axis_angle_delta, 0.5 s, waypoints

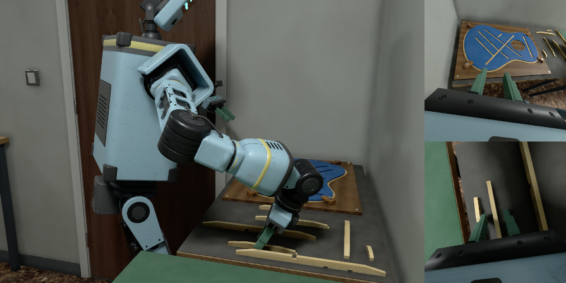R 141 -563 873, -37 31 -88, 64 77 0, 36. L 390 137 1060, 47 -66 -58, -82 -57 -1, 36. Base. Camera -332 -1341 1360, 39 89 -24, 92 -40 0

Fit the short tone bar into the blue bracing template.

right gripper: 0.0
left position: 0.0 0.0 0.0; rotation: 0.04 -1.00 -0.06 0.1
base: 0.0 0.0 0.0
